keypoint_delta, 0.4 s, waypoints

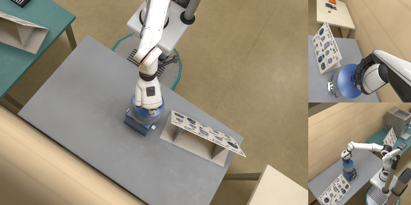R 137 1101 341, -1 98 18, 19 18 -97, 21, tips 21 44 176, 35 85 178, 9 87 178, -14 59 82, -31 59 74. Base. Camera 2263, 13 95 28, 99 -14 0

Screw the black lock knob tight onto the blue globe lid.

R489499501533502485501497513t505537486i496482494m499481492r499502498l500501498 B501500500
